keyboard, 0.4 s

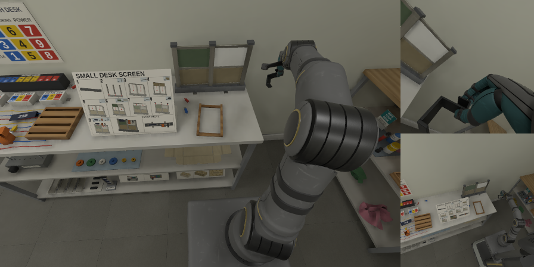R 307 388 586, 17 95 25, 24 -29 93, 15, tips 13 24 105, 17 51 105, 3 51 106. Base. Camera 694, 0 81 59, 100 0 0

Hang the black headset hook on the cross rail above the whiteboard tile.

> r5 w5 k1 q1 l3 x15
